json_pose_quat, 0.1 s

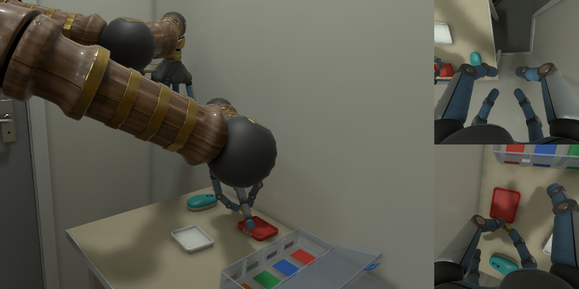R 770 -63 882, 28 -16 -95, -82 47 -32, 18, tips 0 -18 178, 116 0 177, 0 20 179, -116 0 177. L 706 268 1078, 0 1 -100, -73 68 1, 60, tips 0 40 179, 40 0 178, 0 -40 179, -39 0 179. Camera 130 -756 1366, 58 75 -31, 81 -59 7
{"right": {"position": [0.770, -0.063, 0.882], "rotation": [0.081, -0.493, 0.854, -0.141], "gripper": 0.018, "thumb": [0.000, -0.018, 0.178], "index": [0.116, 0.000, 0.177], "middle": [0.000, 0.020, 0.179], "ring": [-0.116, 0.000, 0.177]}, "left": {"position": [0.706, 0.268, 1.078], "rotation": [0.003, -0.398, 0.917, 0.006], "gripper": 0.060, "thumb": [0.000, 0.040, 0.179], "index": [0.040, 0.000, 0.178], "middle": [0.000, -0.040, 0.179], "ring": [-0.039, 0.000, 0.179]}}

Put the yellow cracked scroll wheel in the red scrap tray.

{"right": {"position": [0.775, -0.066, 0.861], "rotation": [0.083, -0.494, 0.854, -0.140], "gripper": 0.004, "thumb": [0.000, -0.008, 0.173], "index": [0.116, 0.000, 0.176], "middle": [0.000, 0.006, 0.170]}, "left": {"thumb": [0.000, 0.039, 0.179], "index": [0.039, 0.000, 0.179]}}
